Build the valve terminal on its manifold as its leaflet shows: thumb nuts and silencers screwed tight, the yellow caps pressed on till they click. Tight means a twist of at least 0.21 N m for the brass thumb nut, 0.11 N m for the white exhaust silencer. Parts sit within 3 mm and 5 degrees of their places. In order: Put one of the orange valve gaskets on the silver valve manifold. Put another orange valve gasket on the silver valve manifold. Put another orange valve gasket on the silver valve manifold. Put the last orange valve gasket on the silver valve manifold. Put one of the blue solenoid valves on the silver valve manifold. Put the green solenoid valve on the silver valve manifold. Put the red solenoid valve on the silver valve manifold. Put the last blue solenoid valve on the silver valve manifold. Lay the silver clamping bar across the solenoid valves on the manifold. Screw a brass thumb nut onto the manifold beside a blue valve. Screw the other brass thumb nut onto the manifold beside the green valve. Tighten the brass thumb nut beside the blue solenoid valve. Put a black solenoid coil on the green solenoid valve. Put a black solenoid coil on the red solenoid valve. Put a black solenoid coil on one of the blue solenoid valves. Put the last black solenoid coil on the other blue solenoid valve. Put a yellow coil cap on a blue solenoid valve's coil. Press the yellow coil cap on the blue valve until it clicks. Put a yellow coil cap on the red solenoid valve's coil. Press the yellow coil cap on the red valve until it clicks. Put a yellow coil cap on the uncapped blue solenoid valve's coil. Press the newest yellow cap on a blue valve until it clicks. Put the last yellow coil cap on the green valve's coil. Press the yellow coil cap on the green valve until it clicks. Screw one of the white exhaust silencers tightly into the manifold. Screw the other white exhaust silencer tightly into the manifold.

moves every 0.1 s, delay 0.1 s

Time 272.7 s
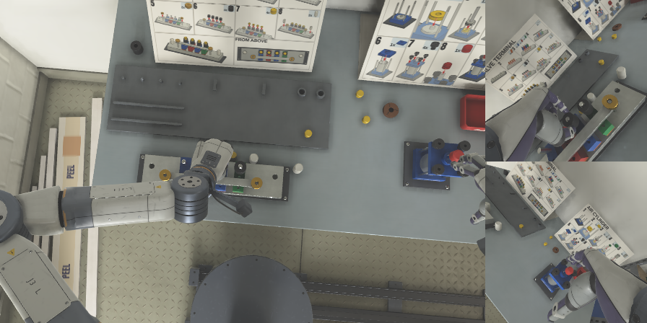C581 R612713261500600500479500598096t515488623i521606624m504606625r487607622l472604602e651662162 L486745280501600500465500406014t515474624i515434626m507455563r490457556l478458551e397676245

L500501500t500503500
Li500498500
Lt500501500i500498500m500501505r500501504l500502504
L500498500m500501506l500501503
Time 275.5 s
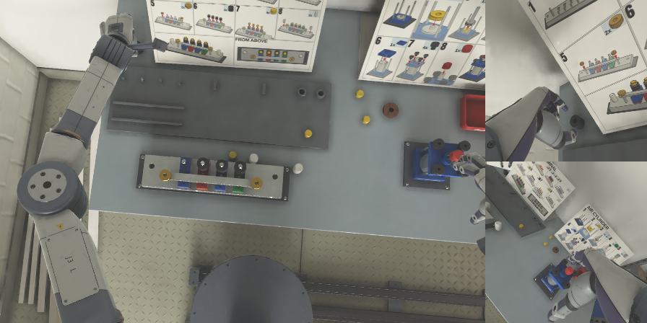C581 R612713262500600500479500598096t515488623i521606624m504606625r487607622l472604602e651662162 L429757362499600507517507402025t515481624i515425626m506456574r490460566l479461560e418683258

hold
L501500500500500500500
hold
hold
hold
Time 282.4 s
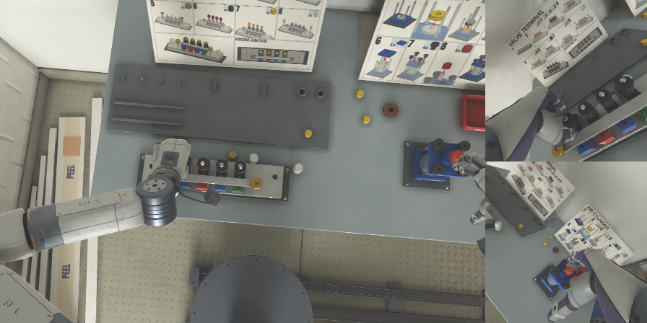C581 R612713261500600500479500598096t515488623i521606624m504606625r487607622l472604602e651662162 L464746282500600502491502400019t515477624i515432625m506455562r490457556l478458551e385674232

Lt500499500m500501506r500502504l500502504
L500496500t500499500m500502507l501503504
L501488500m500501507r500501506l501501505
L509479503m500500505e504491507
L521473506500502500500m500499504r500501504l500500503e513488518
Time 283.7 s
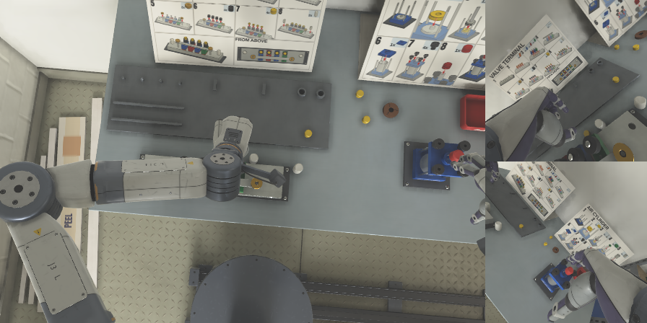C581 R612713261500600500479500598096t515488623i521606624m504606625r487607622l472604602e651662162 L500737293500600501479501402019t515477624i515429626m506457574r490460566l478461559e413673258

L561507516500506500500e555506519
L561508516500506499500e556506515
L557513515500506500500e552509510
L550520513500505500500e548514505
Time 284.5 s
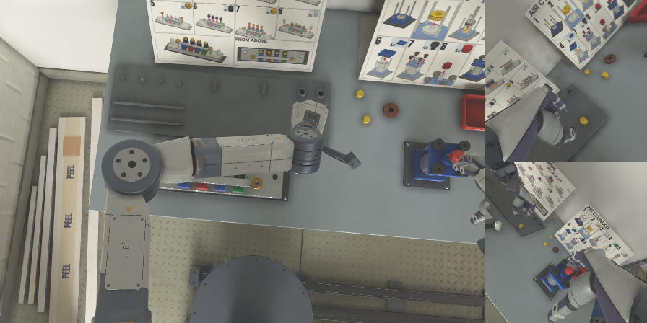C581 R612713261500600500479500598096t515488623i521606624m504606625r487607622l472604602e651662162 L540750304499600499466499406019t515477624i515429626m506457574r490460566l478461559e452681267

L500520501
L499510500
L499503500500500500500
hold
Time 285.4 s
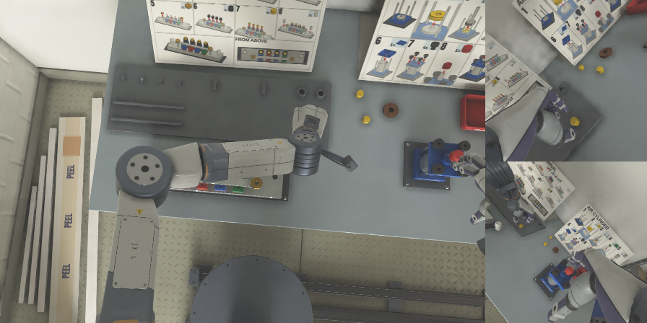C581 R612713261500600500479500598096t515488623i521606624m504606625r487607622l472604602e651662162 L541760304500600500466500406019t515477624i515429626m506457574r490460566l478461559e454687265

L500514501t500494500i500507500
L500510500t500488500i501513500
Li501513500
L500501500t500498500i500504499
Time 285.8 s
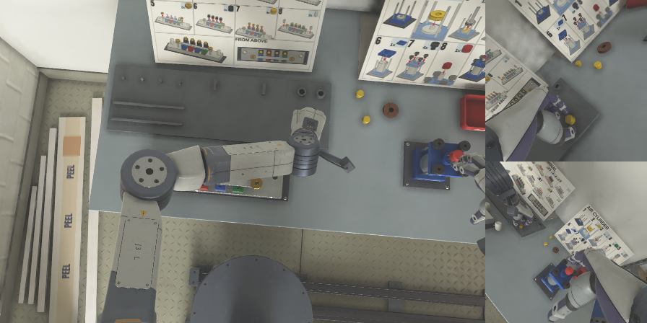C581 R612713261500600500479500598096t515488623i521606624m504606625r487607622l472604602e651662162 L541765304500600500466500406011t515472624i515435626m506457574r490460566l478461559e455690264

Lt501495498i501507497m500500499r500500498l501500499
Lt501489496i502511495m500500497r500500497l501500497
Lt501487496i502511496
Lt501487496m500500497r500500497
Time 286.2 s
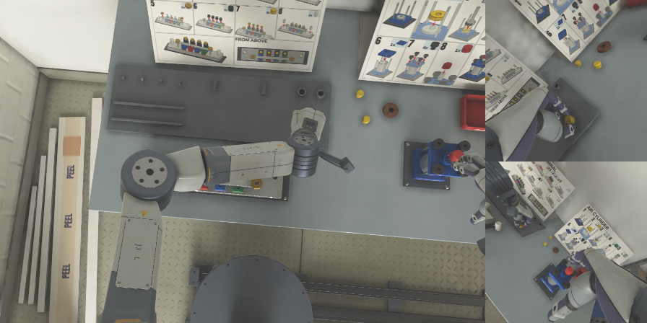C581 R612713261500600500479500598096t515488623i521606624m504606625r487607622l472604602e651662162 L541766304500600500466500406006t515469624i516440625m506457573r490460565l479460558e455691264

Lm500500497r500500497l500500498
Li501511497m500500497l500500498
Lm500500497r500500497l500499498
hold
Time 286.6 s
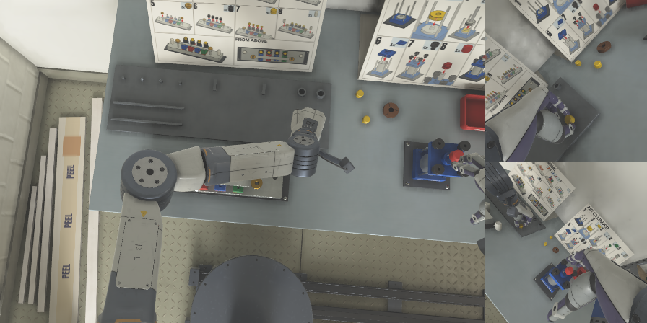C581 R612713261500600500479500598096t515488623i521606624m504606625r487607622l472604602e651662162 L541766304500600500466500406005t515468624i516439625m506456569r490460561l479460555e455691264

L500496500t501489497m500500497r500499497l500499498
L500489500
L496477500e492485505
L490463498m500500497r499499498l500499498e484476507
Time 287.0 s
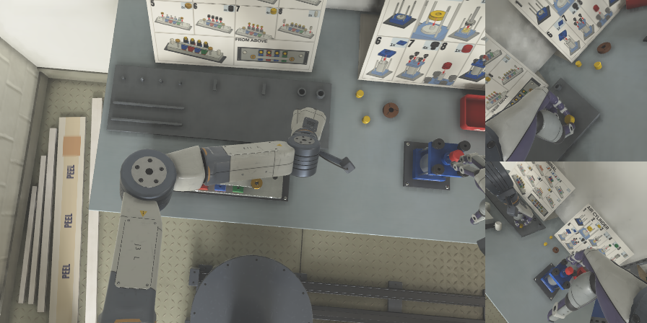C581 R612713261500600500479500598096t515488623i521606624m504606625r487607622l472604602e651662162 L541764304500600500466500406005t515468624i515439625m507456566r491460558l479459553e455690264

L479456495e472471507
L466458490
L454467487m500499499r500498499
L447477486
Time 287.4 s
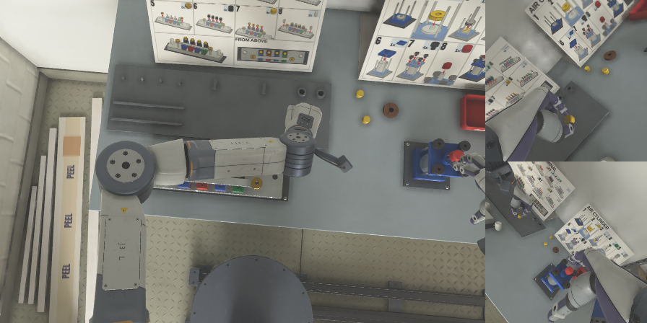C581 R612713261500600500479500598096t515488623i521606624m504606625r487607622l472604602e651662162 L534749302500600500466500406005t515468624i515439625m507456563r490459556l478458551e445680266

L443485485e444486488
L441488484e441485483
L441488484
L441488484
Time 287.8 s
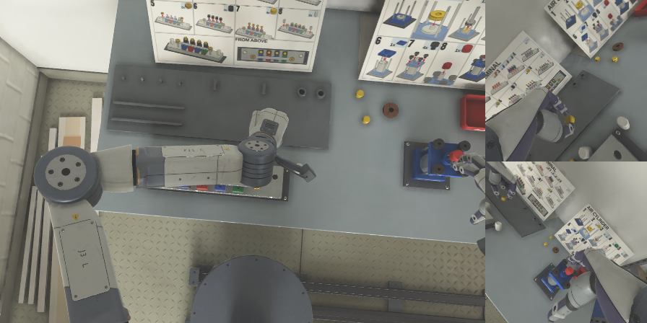C581 R612713262500600500479500598096t515488623i521606624m504606625r487607622l472604602e651662162 L513742296500600501466501406006t515468624i515439625m507455563r490457556l478458551e424675262

L441488484
L442488484e447486465
L442488484
L442489485
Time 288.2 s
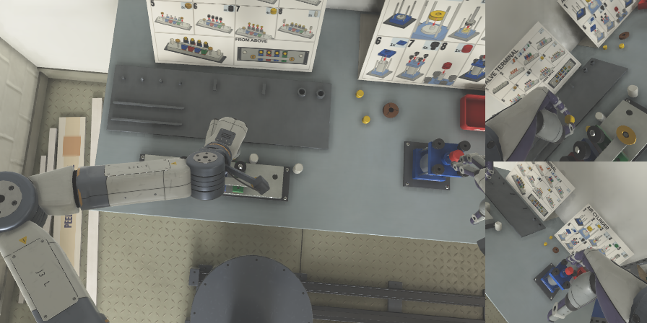C581 R612713261500600500479500598096t515488623i521606624m504606625r487607622l472604602e651662162 L491737290500600500466500406006t515468624i515439625m507455563r490457556l478458551e402671250

L445494485
L451501486
L462508489
L477513494
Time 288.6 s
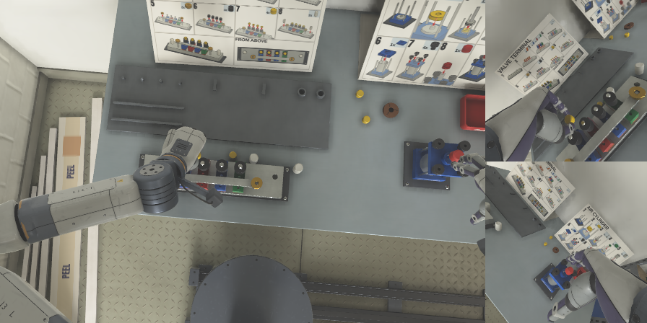C581 R612713261500600500479500598096t515488623i521606624m504606625r487607622l472604602e651662162 L470734284500600500466500406006t515468624i515439625m507455563r490457556l478458551e385667233

L491513498
hold
L500503501500500501500
hold
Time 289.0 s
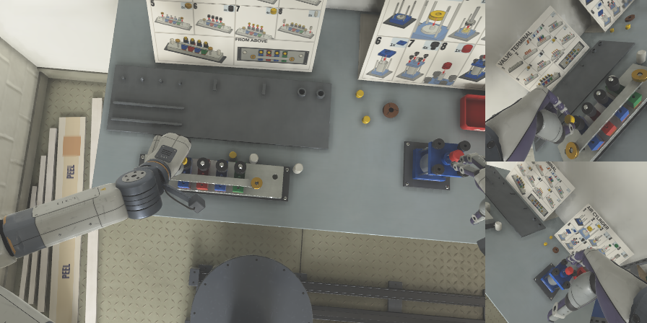C581 R612713261500600500479500598096t515488623i521606624m504606625r487607622l472604602e651662162 L464738282500600500466500406006t515468624i515439625m507455563r490457556l478458551e381668227

hold
hold
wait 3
L500502499501501499500
L500504499
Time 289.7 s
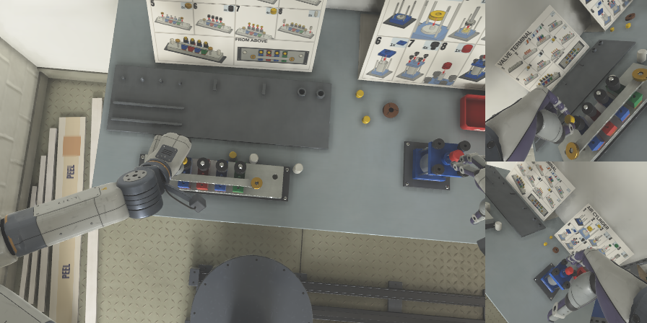C581 R612713261500600500479500598096t515488623i521606624m504606625r487607622l472604602e651662162 L464739283499600500466500406006t515468624i515439625m507455563r490457556l478458551e382669227

L500506498
L500506500
L500506500e501499502
L500506500
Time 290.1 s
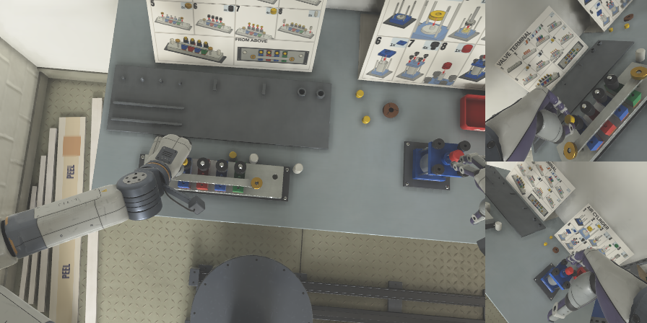C581 R612713261500600500479500598096t515488623i521606624m504606625r487607622l472604602e651662162 L464740282500600501465501406006t515468624i515439625m507455563r490457556l478458551e381669227

L500505500
L500504500
hold
hold
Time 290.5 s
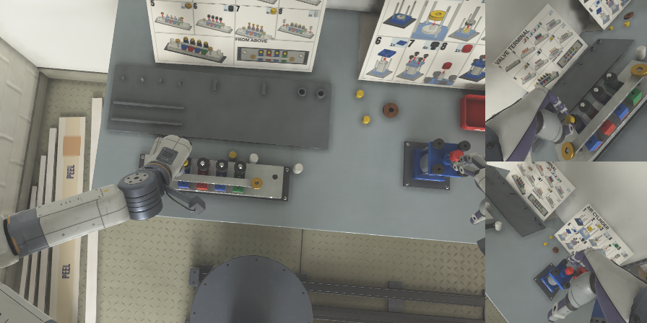C581 R612713261500600500479500598096t515488623i521606624m504606625r487607622l472604602e651662162 L464742282500600501465501406005t515468624i515439625m507455563r490457556l478458551e382669228

L500500500t500491497i502509497
Lt500497499i501503499
Lt500501500i500499500
L500499500t500503500i499497500
L500495500t500505500i499495500
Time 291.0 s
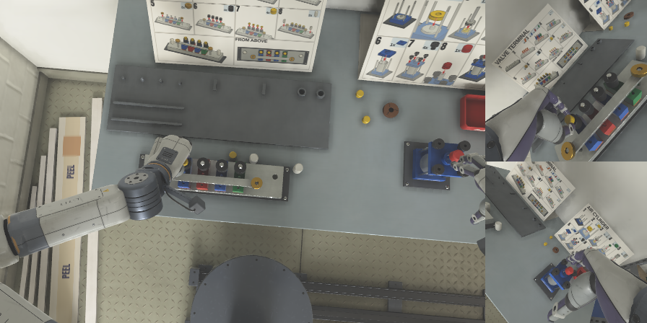C581 R612713261500600500479500598096t515488623i521606624m504606625r487607622l472604602e651662162 L464742282500600501465501406007t515469624i516438625m507455563r490457556l478458551e382669228

L500491499t500506500i499493500m500501505r500502504l500502504
L499488498t500504500i500495500m500501504r500501504l500501503
L498487496m500501508r500502507l501502506
L495491492l500500503
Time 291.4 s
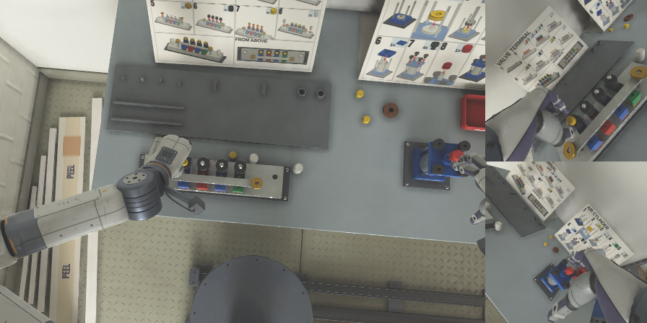C581 R612713261500600500479500598096t515488623i521606624m504606625r487607622l472604602e651662162 L464740282500600501465501406015t515474624i515432625m507456566r490459559l478460553e381668227

L494496488499500500500r500500504l500500503
L494501488m500500502r500500502l500500502
L495504491m500500502r500500502
L497506495
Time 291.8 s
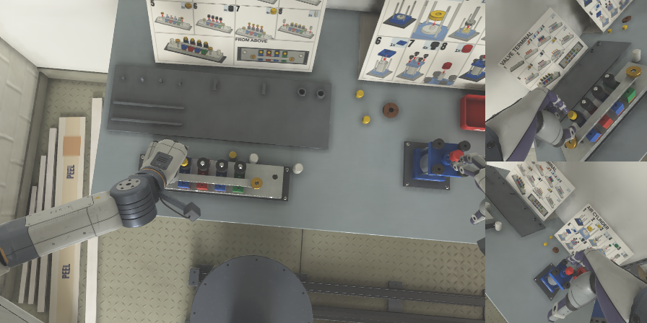C581 R612713261500600500479500598096t515488623i521606624m504606625r487607622l472604602e651662162 L462737278500600500465500406016t515475624i515431625m507457571r490459564l478460557e379668223

L499507498m499500502r500500502l501500501
L500508499
L500510499
L499513498m500499501l500501501
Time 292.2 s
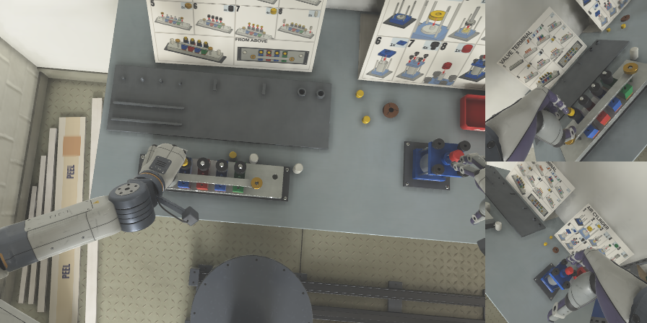C581 R612713261500600500479500598096t515488623i521606624m504606625r487607622l472604602e651662162 L462739277500600501465501406016t515475624i515432625m506457574r490459566l479460559e378668222

L498515498
L498516498
L498515498
L498509498i500499502
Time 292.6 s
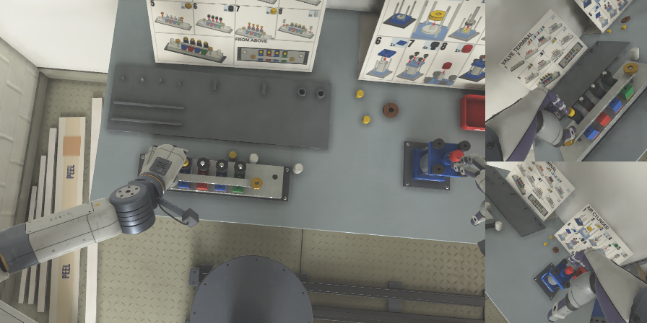C581 R612713261500600500479500598096t515488623i521606624m504606625r487607622l472604602e651662162 L462739277501600503465503407016t515475624i515432624m506456574r490459566l479461560e378669222

L498503499
L498498500
L499494500
L500493500i499499500
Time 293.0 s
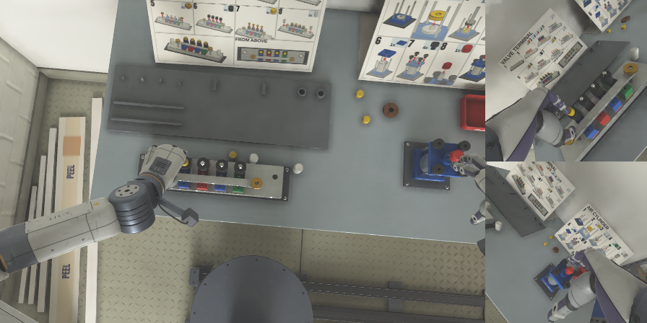C581 R612713261500600500479500598096t515488623i521606624m504606625r487607622l472604602e651662162 L462739277501600501465502406016t515475624i515432626m506456574r490459566l479461560e378669221

Li499500500
Li500501499
hold
hold
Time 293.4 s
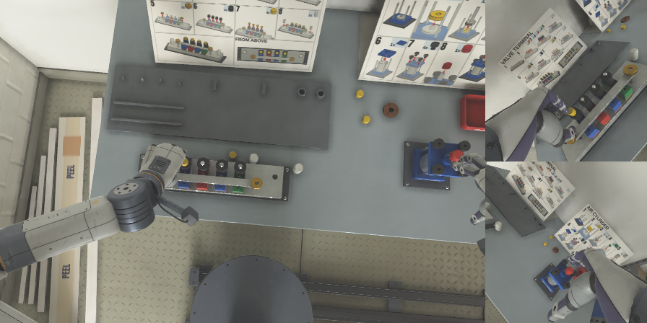C581 R612713261500600500479500598096t515488623i521606624m504606625r487607622l472604602e651662162 L462737277500600500465500406016t515475624i515431626m506456574r490459566l479461560e378668221

hold
hold
Ri499500500m500493500r500498500
Ri497500500m500467494r500480501l501492504
Ri495500500m501444473r501448487l503463506
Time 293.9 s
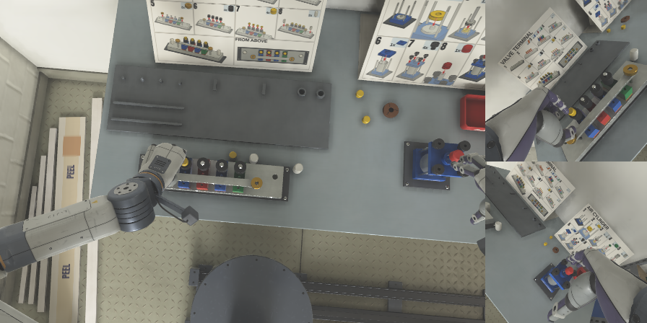C581 R612713261500600500479500598096t515488623i521606624m504605625r487606622l472604602e651662162 L461737277500600500465500406016t515475624i515432625m506456575r490459566l479461560e378668222

Ri495500500m502448456r502437457l507439486
Rm502471460r502457447l506445457
Rm501491477r502485459l505472453
Rm501497492r501498486
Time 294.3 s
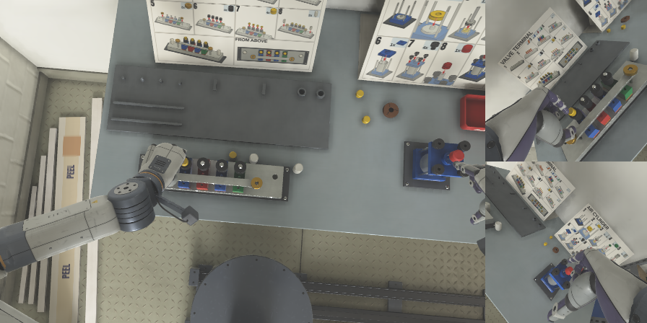C581 R612713261500600500479500598072t515488623i516605624m506545585r489541584l478543590e651662162 L462737277500600500465500406016t515475624i515432625m506456575r490459566l479461560e378668222

Rm500499494r500500498l500501491
Rm500500496r500500498l500501497
Rr500500498
Rt500502501i500496501r500500497l500500499
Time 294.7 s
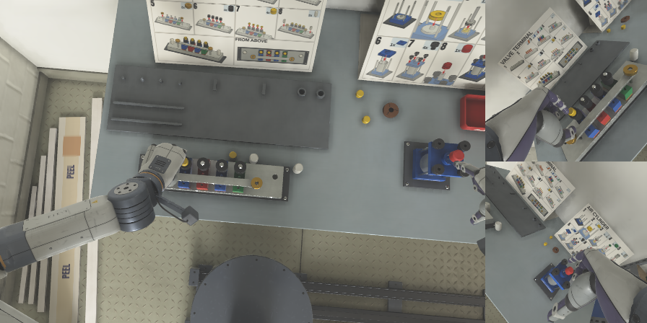C581 R612713261500600500479500598072t515488623i515605624m506543575r490540569l479539561e651662162 L462737277500600500465500406016t515475624i515432625m506456575r490459566l479461560e378668222

R499497502t500512502i500483502 L499494500
R497493505t500512501i500483501 L497486501500499500500
R490496517t500513501i500487501 L486476506500497500500
R482504530500501500500i500489500 L471471512500495500500
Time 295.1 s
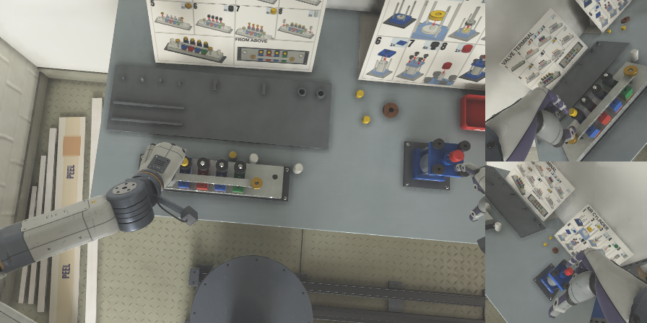C581 R611712262500600500479500598057t515495624i515591626m506543574r490540566l479539560e651662163 L461735277500600500465500406016t515475624i515432625m506456575r490459566l479461560e378667221

R475513542i500488500 L455472518500493500500
R471519547500501500500t500502498 L446479522500491500500
R470523548500501500500t500507499i500489500 L441485523500490500500
R470525549t500510500i500495500 L440488524500489500500
